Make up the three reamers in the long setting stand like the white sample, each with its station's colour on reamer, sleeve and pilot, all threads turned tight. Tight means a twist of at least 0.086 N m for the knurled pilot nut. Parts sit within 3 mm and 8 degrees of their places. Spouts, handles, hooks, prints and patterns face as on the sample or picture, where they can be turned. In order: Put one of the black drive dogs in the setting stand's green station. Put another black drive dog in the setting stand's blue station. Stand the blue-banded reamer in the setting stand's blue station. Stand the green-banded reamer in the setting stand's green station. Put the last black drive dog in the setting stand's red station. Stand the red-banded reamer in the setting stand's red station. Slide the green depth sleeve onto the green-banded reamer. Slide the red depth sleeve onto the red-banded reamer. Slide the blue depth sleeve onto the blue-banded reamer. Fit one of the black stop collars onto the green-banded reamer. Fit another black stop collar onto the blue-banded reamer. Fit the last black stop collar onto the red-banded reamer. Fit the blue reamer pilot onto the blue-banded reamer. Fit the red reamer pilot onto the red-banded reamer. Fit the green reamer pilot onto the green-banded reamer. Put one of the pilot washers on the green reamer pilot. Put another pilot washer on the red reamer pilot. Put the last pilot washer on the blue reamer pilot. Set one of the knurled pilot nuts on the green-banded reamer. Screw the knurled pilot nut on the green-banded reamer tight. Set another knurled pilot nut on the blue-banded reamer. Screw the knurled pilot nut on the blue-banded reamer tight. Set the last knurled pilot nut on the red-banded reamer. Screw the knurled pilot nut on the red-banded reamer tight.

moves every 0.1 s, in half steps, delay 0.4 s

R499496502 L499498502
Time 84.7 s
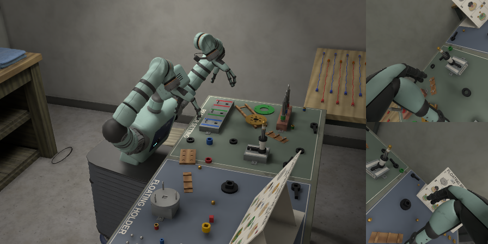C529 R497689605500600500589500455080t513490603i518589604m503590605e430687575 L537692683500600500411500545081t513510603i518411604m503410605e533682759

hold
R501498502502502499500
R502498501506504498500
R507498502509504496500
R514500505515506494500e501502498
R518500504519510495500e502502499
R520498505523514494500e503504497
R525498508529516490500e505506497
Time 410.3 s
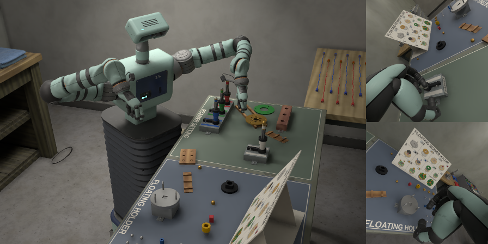C529 R449685588500600500566500424014t514521591i514558592m505536562e365667618 L558721666500600500478500598014t514479591i514442592m505463562e566675762

L530514504499464498500
L530514504500464500500
L531514506500464500500
L531514506499464498500
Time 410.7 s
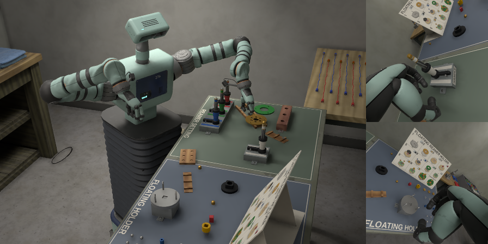C529 R449685588500600500566500424014t514521591i514558592m505536562e365667618 L565725667500600500451500587014t514479591i514442592m505463562e566675761

L530514504499462498500
L530514504500462500500
L530514504500464500500e500500475
L530514504500464500500e500498475
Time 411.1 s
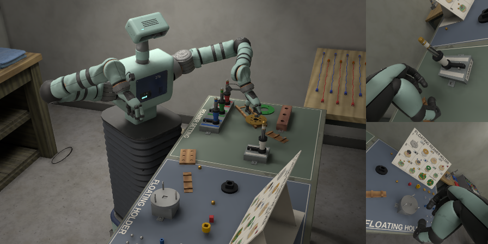C529 R449685588500600500566500424014t514521591i514558592m505536562e365667618 L571728668499600500432500573014t514479591i514442592m505463562e566676760

L531514506499464498500
L531512506501464498500
L531514506502464499500
L530514504500464500500
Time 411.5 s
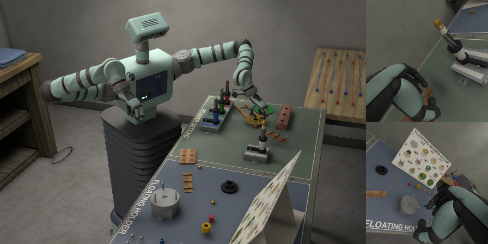C529 R449685588500600500566500424014t514521591i514558592m505536562e365667618 L579732668499600500412499548014t514479591i514442592m505463562e567676754

L530514504499462498500
L530514504500462500500
L530514504500464500500
L531514506499464498500
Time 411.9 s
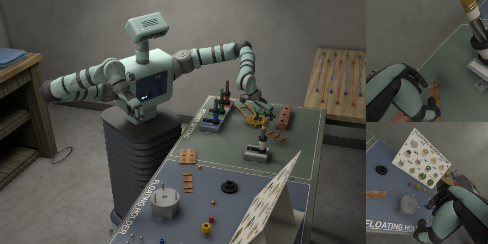C529 R449685588500600500566500424014t514521591i514558592m505536562e365667618 L586736669499600500403499522014t514479591i514442592m505463562e567677749

L529514507499464498500
L528514505500464500500
L530514504500464500500
L531514506499464498500
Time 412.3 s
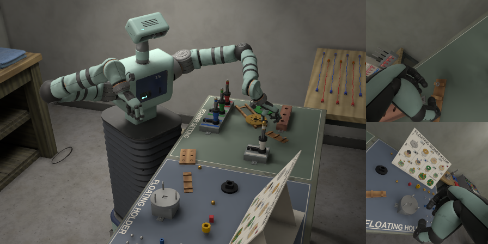C529 R449685588500600500566500424014t514521591i514558592m505536562e365667618 L593740670500600500400500494014t514479591i514442592m505463562e566678742

L531514506499464498500
L530514504500464500500
L530514504500464500500
L528512505499466498500
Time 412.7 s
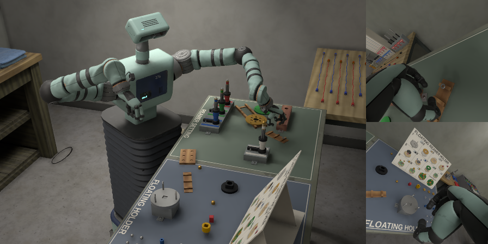C529 R449685588500600500566500424014t514521591i514558592m505536562e365667618 L599743671499600500405499470014t514479591i514442592m505463562e565680737

L522508505499474498500
L514506505500482500500
hold
hold
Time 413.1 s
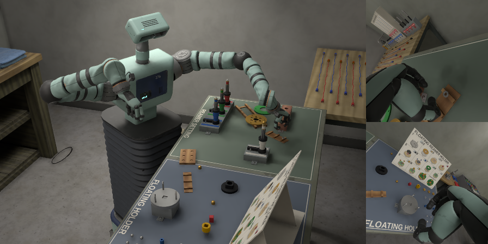C529 R449685588500600500566500424014t514521591i514558592m505536562e365667618 L607747671500600500418500442014t514479591i514442592m505463562e563685727

hold
L498512501
L497528497
L497536497
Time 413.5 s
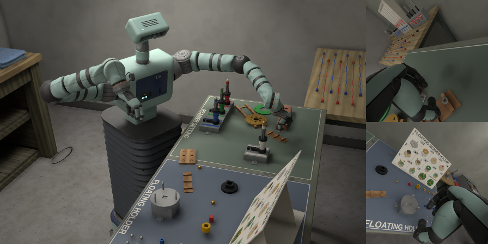C529 R449685588500600500566500424014t514521591i514558592m505536562e365667618 L609748672499600500423499436014t514479591i514442592m505463562e562686724

L498534499
L498530501
L498524501
L499516502
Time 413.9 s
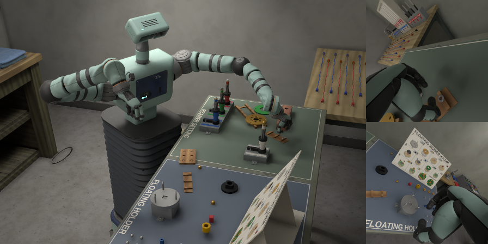C529 R449685588500600500565500424014t514521591i514558592m505536562e365667618 L609753671500600500423499436014t514479591i514442592m505463562e562688723

L497510503
L499504502
hold
hold
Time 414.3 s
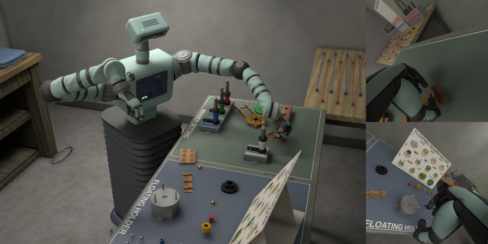C529 R449685588500600500566500424014t514521591i514558592m505536562e365667618 L609760671500600500423500436014t514479591i514442592m505463562e561693722

L499496502500498500500t500497500i500503500
Lt500495500i500505500
hold
Li500505500
Li501505500
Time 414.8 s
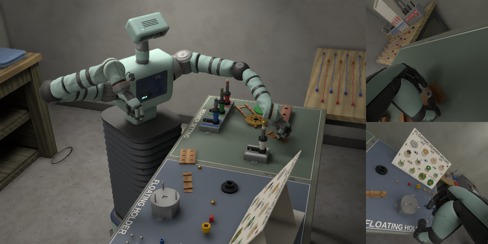C529 R449685588500600500566500424014t514521591i514558592m505536562e365667618 L609761670500600500423500436014t514479591i514442592m505463562e561694721

Lt501498500i501505500
Li501505500
Lt500497500i500505500
Lt500501499i500501499
